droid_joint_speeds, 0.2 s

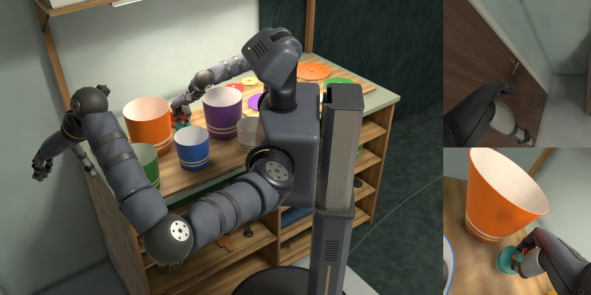R joints 93 88 -101 126 -128 62 -118, 460 -388 84, 0 0 -100, 97 -22 0, 3, tips 14 33 124, 16 58 125, 7 44 65, -10 43 57, -21 41 52. L joints 117 60 -74 96 86 -98 36, 520 321 406, 0 0 -100, -100 0 0, 96, tips 15 12 123, 21 -106 124, 4 -106 125, -13 -107 122, -28 -104 102. Torso joints 642. Base. Camera -8 1061 1056, 17 -79 -59, -98 -17 -6

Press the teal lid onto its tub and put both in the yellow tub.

[0.19, 0.03, 0.27, 0.02, 0.38, 0.29, -0.24, 1.00, 0.000, 0.000, 0.000, 0.000, 0.000, 0.000, 0.000, 0.000, 0.000, 0.000, 0.000, 0.000, 0.000, 0.000, 0.000, 0.00, -0.01, 0.00, 0.00, 0.00, 0.00, 0.00, 0.00, 0.000, 0.000, 0.000, 0.000, 0.000, 0.000, 0.000, 0.000, 0.000, 0.000, 0.000, 0.000, 0.000, 0.000, 0.000, 0.001, 0.000, 0.000, 0.00]
